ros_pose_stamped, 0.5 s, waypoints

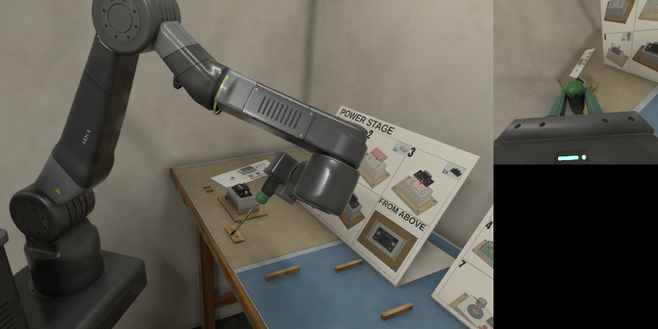R 230 -440 201, 82 46 -35, 19 -79 -59, 33. Camera -439 -569 518, 88 27 -40, 30 -95 1
pose: {position: {x: 0.2296, y: -0.4396, z: 0.2007}, orientation: {x: -0.818, y: 0.068, z: -0.473, w: 0.320}}
gripper: {position: 0.0328}

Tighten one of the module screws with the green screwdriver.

pose: {position: {x: 0.2535, y: -0.4167, z: 0.2089}, orientation: {x: -0.745, y: -0.145, z: -0.617, w: 0.207}}
gripper: {position: 0.0294}
